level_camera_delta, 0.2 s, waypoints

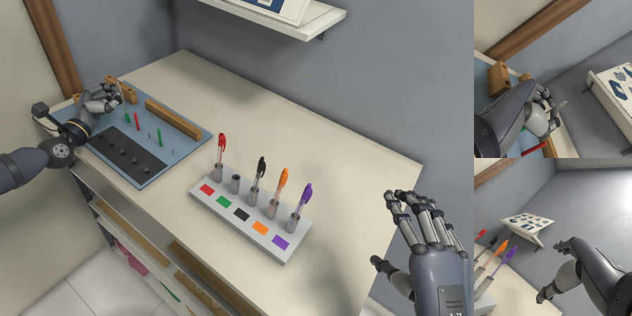R 257 372 216, -7 42 90, -3 -91 42, 96, tips 15 -12 123, 21 106 124, 4 106 125, -13 107 122, -28 104 102. L -269 441 636, 82 -15 55, 56 0 -83, 0, tips 18 -35 107, 19 -54 108, 6 -44 65, -10 -43 57, -22 -41 52. Base. Camera 553, 6 72 69, 100 -8 0

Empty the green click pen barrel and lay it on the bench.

R500500500t500500500i500500500m500500500r500500500l500500500 L498500494500500500501t501494497i500503499m500500500r500501501l501501501 B500500500
